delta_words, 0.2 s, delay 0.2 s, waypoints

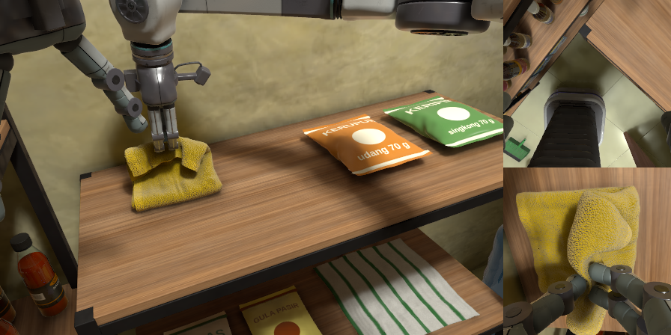R -177 289 592, -12 98 14, 28 17 -94, 0, tips 0 -9 146, 12 9 146, -12 8 148. L -165 141 280, 0 100 0, 52 0 85, 126, tips 0 75 145, 12 -74 147, -12 -74 147. Camera 1244, -5 51 86, 100 9 0

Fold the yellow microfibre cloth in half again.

R left 9 down 55 away 29 tipaway 2 tipleft 2 close 1t500524486i500483492m500479489 L right 0 tipaway 0
